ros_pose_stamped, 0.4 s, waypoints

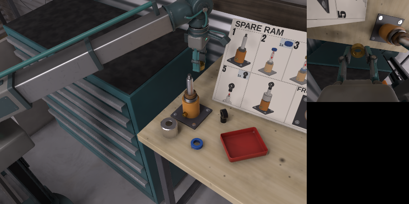R 484 780 1015, 0 -1 -100, 21 -98 0, 38. Base. Camera 960 117 1646, -54 47 -70, 74 66 -13
pose: {position: {x: 0.4838, y: 0.7796, z: 1.0151}, orientation: {x: 0.995, y: 0.104, z: -0.001, w: 0.003}}
gripper: {position: 0.0377}
base: {forward: 0.0000, left: 0.0000, turn_left: 0.000}

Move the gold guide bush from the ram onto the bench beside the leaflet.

pose: {position: {x: 0.4826, y: 0.7807, z: 0.9129}, orientation: {x: 0.998, y: 0.066, z: 0.000, w: 0.000}}
gripper: {position: 0.0000}
base: {forward: -0.0007, left: 0.0000, turn_left: 0.000}
